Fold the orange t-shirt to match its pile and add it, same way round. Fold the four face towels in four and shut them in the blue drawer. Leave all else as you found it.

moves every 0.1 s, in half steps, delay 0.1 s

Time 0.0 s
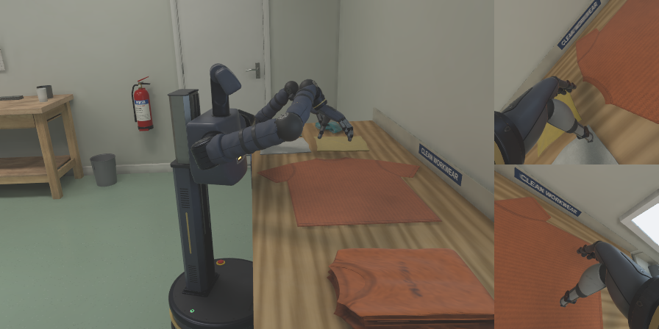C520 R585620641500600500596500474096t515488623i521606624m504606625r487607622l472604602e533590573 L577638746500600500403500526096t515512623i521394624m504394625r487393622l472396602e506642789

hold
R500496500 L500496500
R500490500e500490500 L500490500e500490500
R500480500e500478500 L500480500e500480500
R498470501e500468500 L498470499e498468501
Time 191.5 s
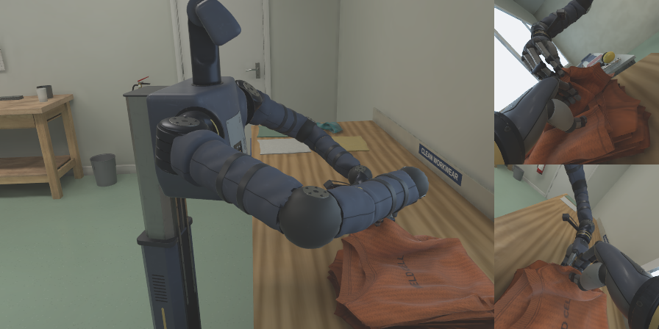C520 R580627478501596527504473596000t516537624i521552625m504552625r488547622l472549609e525577388 L582646490501582443500557582032t515478624i521431625m504430625r487432622l472431609e551602605

L504476553511496501500t499502501i500497501m500498501r500495500l501495500e493450538
L504484555511496501500r500495500e488454537
L506490555511496501500l500497500e483462534
L506496555511492501500e481464533
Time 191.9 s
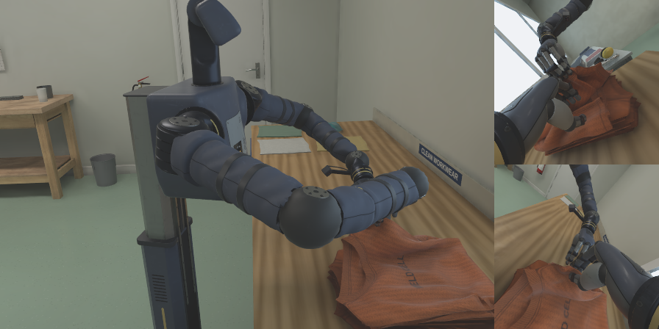C520 R580627478501596527504473596000t516537624i521552625m504552625r488547622l472549609e525577388 L583642502502586450497550586032t515477624i521430626m504429625r487429622l473427609e549591613

L504498555511490501500
L506500555511490501500
L506500555511490501500
L507500552511490501500
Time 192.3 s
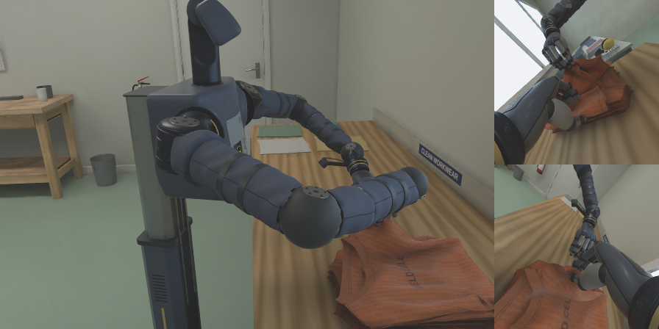C520 R580627478501596527504473596000t516537624i521552625m504552625r488547622l472549609e525577388 L584642515505590457490543590033t515477624i521430626m504429626r487429622l473427609e544584620

L506498546509492502500
L504498534507494502500
L504500522504496501500
hold
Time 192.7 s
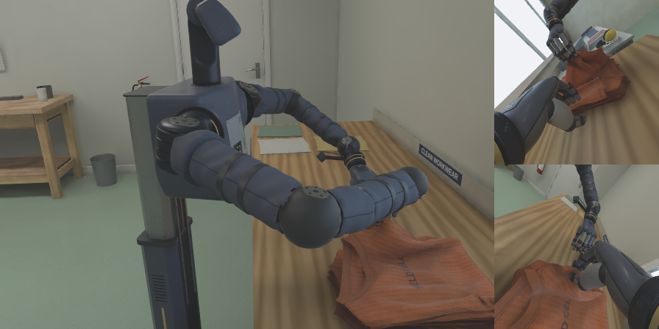C520 R580627478501596527504473596000t516537624i521552625m504552625r488547622l472549609e525577388 L585642524506593463484538591033t515477624i521430626m504429626r487429622l473427609e539579625

L501500502
hold
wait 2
R497502505 L501500502
R495506512498500499500 L501498504502498499500
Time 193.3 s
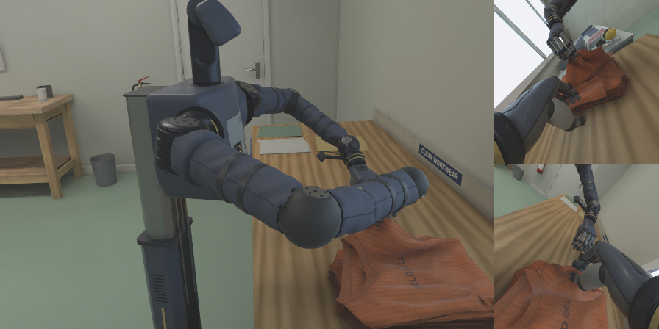C520 R580627478501596527504473596000t516537624i521552625m504552625r488547622l472549609e525577388 L585642525506593463484538591033t515477624i521430626m504429626r487429622l473427609e538579625

R491512519494500500500 L502498508502496501500
R487514527492500500500 L503496511502496501500
R486518531492500500500 L502496514502496501500
R485522534492500500500 L502496514504494501500
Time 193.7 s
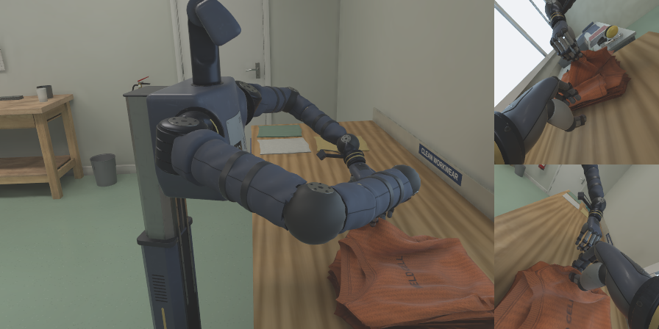C520 R578630483501597523504477597000t516537624i521552625m504552625r488547622l472549609e527576390 L586641527507593465481536591033t515477624i521430626m504429626r487429622l473427609e538578626

R485526534492500500500 L504496513504494501500
R486528529489500499500e521484521 L504494513504494501500
R487526527489500499500 L504496513504494501500
R487528527490500501500 L505496515
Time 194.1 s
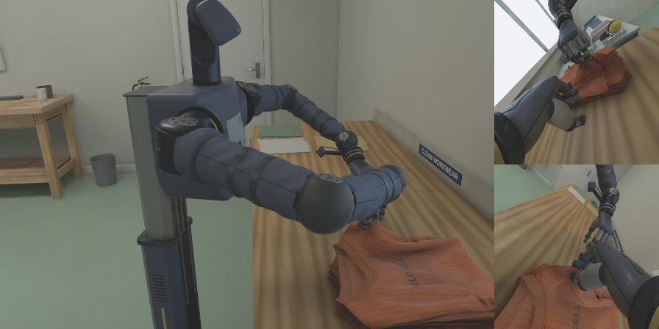C520 R575636489501599516504484599000t516537624i521552625m504552625r488547622l472549609e532574395 L587640530508594468477533592033t515477624i521430626m504429626r487429622l473427609e536576627

R487532525490500501500 L503496516502496501500
R489532524489500499500 L505496515504494501500
R488534522489500499500 L504494513504494501500
R490536522490500501500 L504494513504494501500
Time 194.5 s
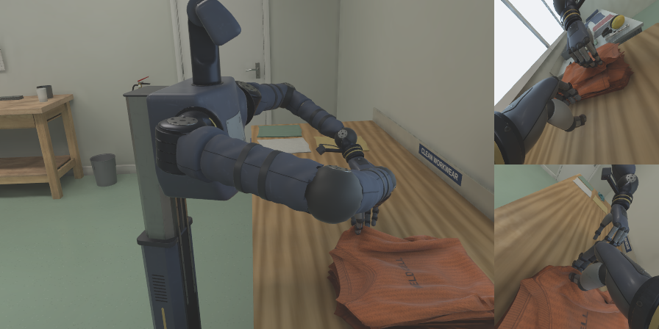C520 R572643495501600508504492600000t516537624i521552625m504551625r488547622l472549609e536573400 L588640533508595471474530592033t515477624i521430626m504429626r487429622l473427609e534574628

R491538519490500501500e520498532 L504496513504494501500
R491538517489500499500e521494533 L504496513504494501500
R493536512489500499500e517496530 L502496514
R494532508490500501500 L502496512502496501500
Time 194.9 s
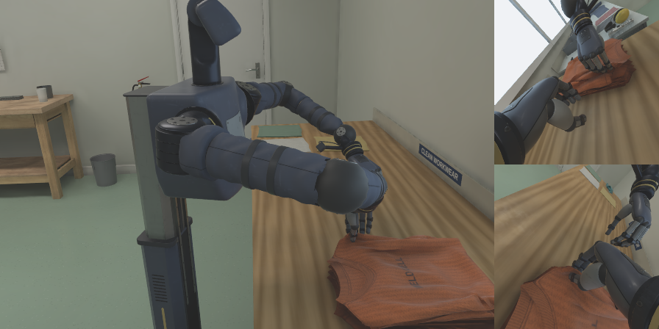C520 R570651498500600500504500600000t516536624i521552625m504551625r488547622l472549609e541573407 L589639536509596474469527591033t515477624i521430626m504429626r487429622l473427609e533572629

R495524506494500500500 L502498508502496501500
R497516503496500499500 L501498504
hold
hold
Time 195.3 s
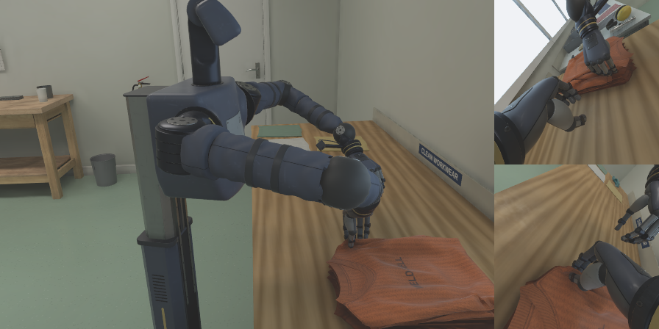C520 R570656499500600495504505600000t516536624i521552625m504551625r488547622l472549609e543573412 L589638538509597475467526591033t515477624i521430626m504429626r487429622l473427609e532572630

L501500502
hold
L500500500
hold
Rt500513496i499493498m500498499r499502500l500502500
R499500502t499506499i499500499m500503500r499507500l500506500
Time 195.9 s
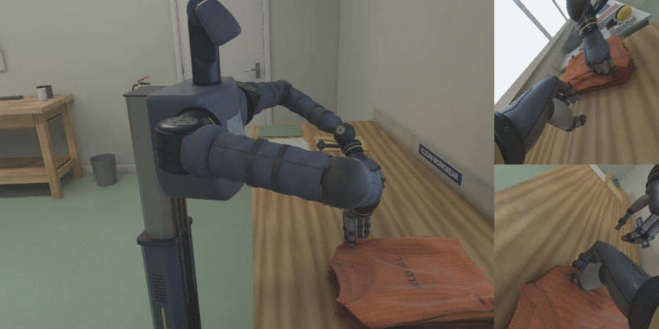C520 R570656499500600495504505600000t516536624i521552625m504551625r488547622l472549609e543573412 L589638538509597475467526591033t515477624i521430626m504429626r487429622l473427609e532572630

Rt499501500i500504499m500506500r500507499l500507500
Rt499500500i500505499r500508500l501506500
Ri500504499m500504500l500506500
Rt499496500i500505500m500505500r500506500l500506500
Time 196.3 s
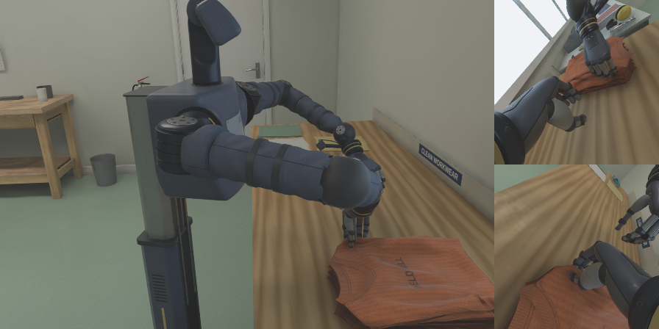C520 R570656500500600495504505600004t515537624i521556625m504557625r487556621l473556609e543573412 L589638538509597475467526591033t515477624i521430626m504429626r487429622l473427609e532572630

Rm500503500r500504500
Rt500495501i500505501m500504501r500505500l500506500
R501498502t500497500
Rt500495500i500504500m500504500r500505500l500505500
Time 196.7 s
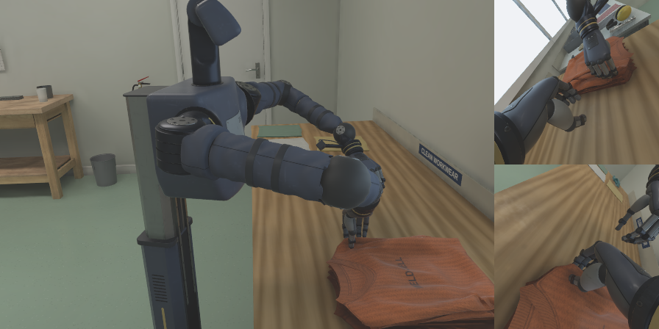C520 R570656500500600495504505600013t515533625i521561625m504561625r487561621l472563609e543573412 L589638538509597475467526591033t515477624i521430626m504429626r487429622l473427609e532572630

R501498502i500503500m500504500
Rl500502500
hold
Rt500497500i500503500m500503500r500503500l500503500
R501500502l500503500
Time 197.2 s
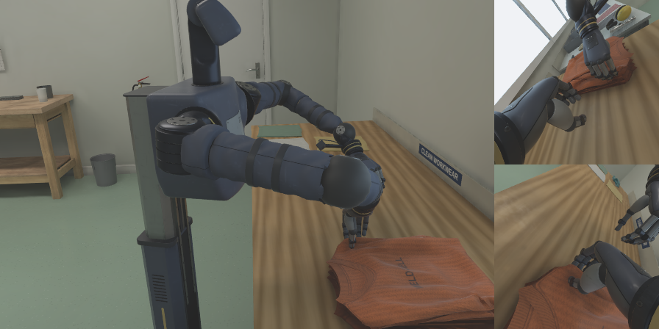C520 R570655500500600495504505600021t515529624i521565625m504565626r487565621l472567609e543573412 L589638538509597475467526591033t515477624i521430626m504429626r487429622l473427609e532572630

hold
hold
R498498501t501496500i500503500m500503500r500503500l500503500
hold
hold
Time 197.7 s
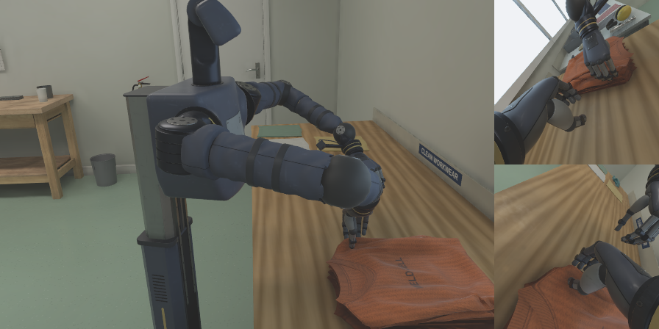C520 R570655501500600495504505600027t515526624i521568625m504568625r487569622l472571609e543573413 L589638538509597475467526591033t515477624i521430626m504429626r487429622l473427609e532572630

R500500500t500499500
Rt500497500i500503500m500503500r500503500l500503500
R501500502
hold
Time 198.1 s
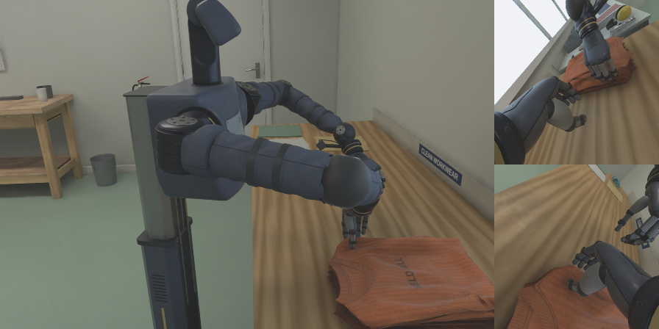C520 R570655501500600495504505600035t515522624i521572625m504572625r487572622l472574609e543573413 L589638538509597475467526591033t515477624i521430626m504429626r487429622l473427609e532572630

hold
R500496500
R500488500
R499476498502502501500
